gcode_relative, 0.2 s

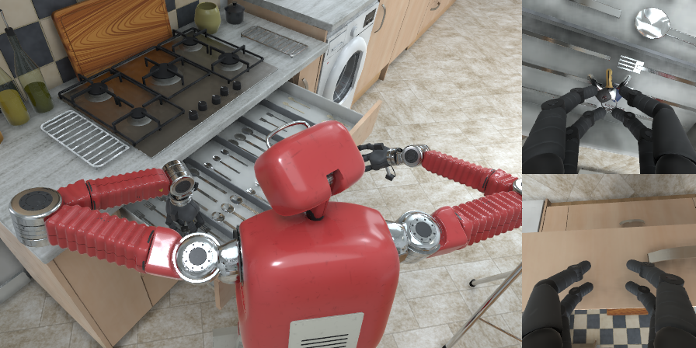R 572 -311 86, 58 57 -59, -69 72 1, 51, tips 18 -33 147, 18 33 146, -18 33 146, -18 -33 146. L 361 292 42, 0 1 -100, -50 -86 0, 30, tips 19 21 147, 18 -24 146, -18 -12 147, -18 12 146. Camera -331 209 1021, 67 -14 -73, -15 -99 5

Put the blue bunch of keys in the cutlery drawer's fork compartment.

T1 G91 G1 X0.7 Y-0.2 Z-9.1 A0.0 B-0.7 C0.6 S50.7
T2 G91 G1 X0.0 Y0.4 Z-9.1 A0.0 B0.0 C0.0 S14.8
